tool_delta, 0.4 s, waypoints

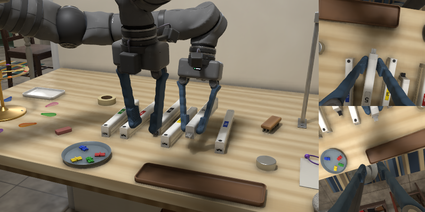R -30 280 652, 4 100 7, 87 0 -50, 30. L 81 351 784, -12 95 -28, -92 1 40, 20. Camera 410, 0 35 94, 100 0 0

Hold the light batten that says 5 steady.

R522493556501503489500 L550548499499500500480
